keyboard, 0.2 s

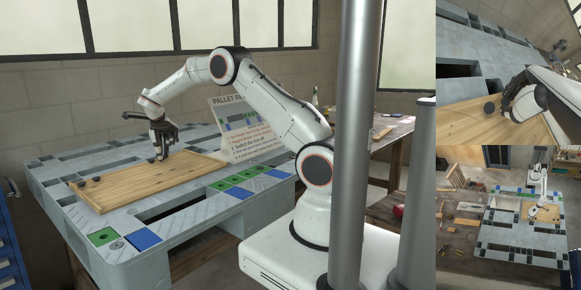R -271 386 1217, 0 100 0, 5 0 100, 24, tips 21 44 177, 34 90 178, 9 89 178, -14 57 93, -30 55 84. Base. Camera 1396, -2 28 96, 100 6 0

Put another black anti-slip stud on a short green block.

> d1 r1 s1 x17 thumb 1 6 -1 index 0 -4 -1 middle 0 -2 -1 ring 0 -1 -2 little 0 0 -2
